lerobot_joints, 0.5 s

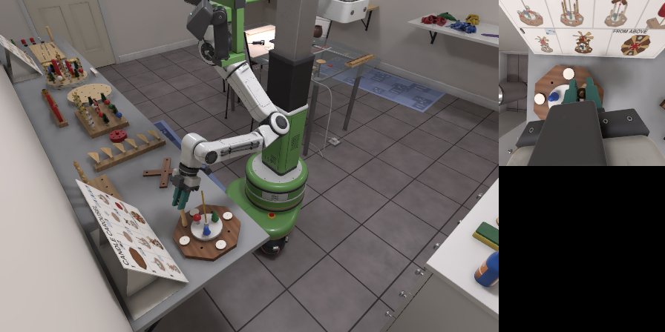R joints -111 49 95 114 -43 -74 -14, 695 272 918, 48 12 -87, 23 -97 0, 18. Torso joints 516. Base. Camera 952 977 1718, -48 -58 -66, -78 63 1
{"j1.pos": -110.9, "j2.pos": 49.3, "j3.pos": 94.7, "j4.pos": 114.3, "j5.pos": -42.8, "j6.pos": -73.5, "j7.pos": -14.1, "grip.pos": 19, "t1.pos": 515.6, "forward.pos": 0.0, "left.pos": 0.0, "turn_left.pos": 0.0}

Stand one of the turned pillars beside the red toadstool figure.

{"j1.pos": -111.7, "j2.pos": 48.4, "j3.pos": 96.3, "j4.pos": 113.1, "j5.pos": -41.7, "j6.pos": -71.9, "j7.pos": -13.4, "grip.pos": 0, "t1.pos": 515.6, "forward.pos": 0.0, "left.pos": 0.1, "turn_left.pos": 0.0}
